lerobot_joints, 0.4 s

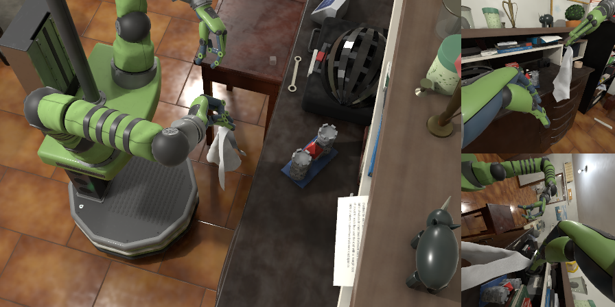R joints -2 6 -7 69 43 93 -128, 559 -260 1489, 57 42 -71, -43 88 18, 0, tips 16 29 147, 15 44 144, 6 35 75. L joints -45 -9 -5 115 -10 30 29, 425 -23 1390, 2 -55 -84, -93 30 -22, 22, tips 16 -12 146, 15 -63 143, 6 -35 80. Torso joints 527. Camera 739 -908 2548, -13 47 -88, 96 28 1
{"right_j1.pos": -2.2, "right_j2.pos": 5.9, "right_j3.pos": -7.4, "right_j4.pos": 69.2, "right_j5.pos": 42.8, "right_j6.pos": 93.4, "right_j7.pos": -128.0, "right_grip.pos": 0, "right_thumb_x.pos": 16.1, "right_thumb_y.pos": 29.2, "right_thumb_z.pos": 146.8, "right_index_x.pos": 15.4, "right_index_y.pos": 44.4, "right_index_z.pos": 144.4, "right_middle_x.pos": 6.5, "right_middle_y.pos": 35.4, "right_middle_z.pos": 75.4, "left_j1.pos": -45.3, "left_j2.pos": -9.3, "left_j3.pos": -4.8, "left_j4.pos": 115.4, "left_j5.pos": -10.1, "left_j6.pos": 30.0, "left_j7.pos": 29.4, "left_grip.pos": 18, "left_thumb_x.pos": 16.3, "left_thumb_y.pos": -12.3, "left_thumb_z.pos": 146.4, "left_index_x.pos": 15.1, "left_index_y.pos": -63.4, "left_index_z.pos": 143.0, "left_middle_x.pos": 6.3, "left_middle_y.pos": -34.6, "left_middle_z.pos": 80.1, "t1.pos": 527.4}

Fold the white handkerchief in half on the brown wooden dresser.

{"right_j1.pos": -4.5, "right_j2.pos": 0.9, "right_j3.pos": -4.7, "right_j4.pos": 76.3, "right_j5.pos": 44.3, "right_j6.pos": 95.6, "right_j7.pos": -130.7, "right_grip.pos": 0, "right_thumb_x.pos": 16.9, "right_thumb_y.pos": 63.5, "right_thumb_z.pos": 141.7, "right_index_x.pos": 20.8, "right_index_y.pos": 13.8, "right_index_z.pos": 125.7, "right_middle_x.pos": 7.2, "right_middle_y.pos": 35.5, "right_middle_z.pos": 71.8, "left_j1.pos": -45.2, "left_j2.pos": -9.3, "left_j3.pos": -4.8, "left_j4.pos": 115.4, "left_j5.pos": -10.2, "left_j6.pos": 29.9, "left_j7.pos": 29.5, "left_grip.pos": 17, "left_thumb_x.pos": 14.3, "left_thumb_y.pos": -13.2, "left_thumb_z.pos": 146.4, "left_index_x.pos": 14.9, "left_index_y.pos": -66.0, "left_index_z.pos": 143.5, "left_middle_x.pos": 6.3, "left_middle_y.pos": -33.7, "left_middle_z.pos": 80.5, "t1.pos": 527.4}
